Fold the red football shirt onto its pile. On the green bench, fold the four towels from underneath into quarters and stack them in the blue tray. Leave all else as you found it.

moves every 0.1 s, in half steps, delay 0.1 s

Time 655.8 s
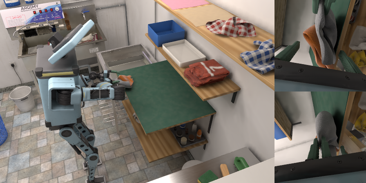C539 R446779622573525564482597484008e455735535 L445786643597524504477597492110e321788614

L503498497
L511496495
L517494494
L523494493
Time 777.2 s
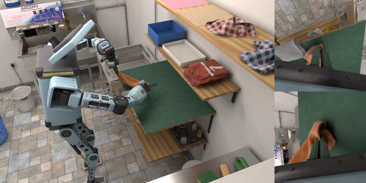C539 R497791621495556583542576451003e459742514 L443766639516599505524491597005e386718696

R506470480499504523500 L517482494501512504500
R505470478497506523500 L517484494501512504500
R505472478497508525500 L517484494501512504500
R505474478497510523500 L517484494501514504500
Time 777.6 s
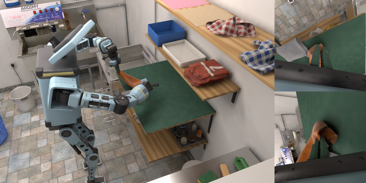C539 R499785616490556582527581448003e460739511 L447762638513599504533492594005e390717694

R507474478497510523500 L517486494500514502500
R505474478499510523500e506478482 L517486492500514502500
R503478479499510523500e506480482 L515486493500514502500
R505476478499510521500e506484482 L517486494502514502500
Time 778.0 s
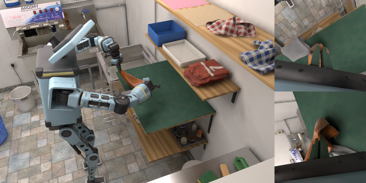C539 R500779612486555582508583446003e462735507 L451759636511599503543492590005e393715692

R505478478497510521500 L517488492503512503500
R505474478497510523500 L517486492501512504500
R505474478499510523500 L517486492500514502500
R505478478499510523500 L517488494500514502500
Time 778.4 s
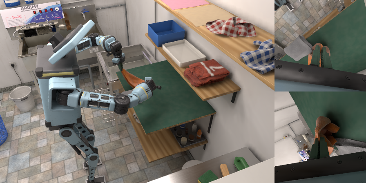C539 R501774607484554582491582444003e463731503 L454756635509600503551493586005e397713689

R507478476497510523500 L517488494500514502500
R506476474497510521500 L517488492500514502500
R506478472497510521500 L517490492500512502500
R504480472497508523500 L517490492500512502500
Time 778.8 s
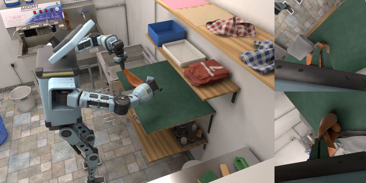C539 R502769602481553583473578444003e463728499 L458753633508600503560493580005e400712687

R504482470497508523500 L517490492498514502500
R506480470497508521500 L517490494499514504500
R506480470495508524500 L517490494501514504500
R506482470495508524500 L517490492500514502500
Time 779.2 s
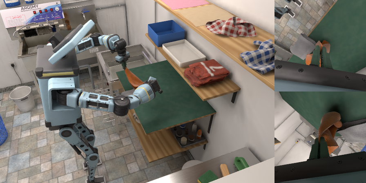C539 R503765595478552583457571444003e464726495 L462751632506600501568495573005e403711684

R506482470497510523500 L517492492500512502500
R506482470497510521500 L517492492500512502500
R505480468497508521500 L517490494498514502500
R506480470497508523500 L517490494498514502500
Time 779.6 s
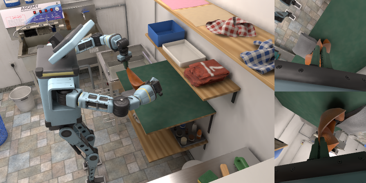C539 R504761589475550583442561446003e464724491 L465749630504600501575496567005e407709680

R506480470497508523500 L517490494500514502500
R506480470495508524500 L517490492501514504500
R505482468495508524500 L517490492501512504500
R505484466497510521500 L517492492500512502500
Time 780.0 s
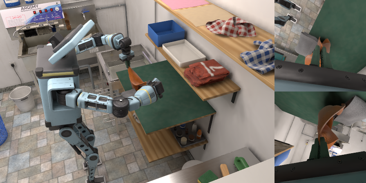C539 R506756582471548583430548448003e463722487 L469747629501600501581499559005e410708677

R502484465497510521500 L517494492500514502500
R502484465495510522500 L517494492500514502500
R500486465495510522500 L519494492500514500500
R502488463495510522500 L519494492500512498500
